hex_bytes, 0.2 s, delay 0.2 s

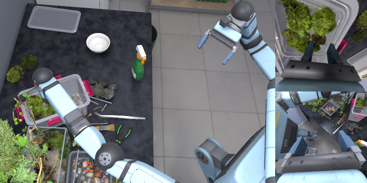R 342 780 619, -50 60 -62, -79 -2 62, 94. L -307 1109 604, -16 98 14, -50 -20 84, 41. Camera 1268, 8 87 49, 100 -9 0

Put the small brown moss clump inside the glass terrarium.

8008008008008008000008037FC7FF80A7F5844905
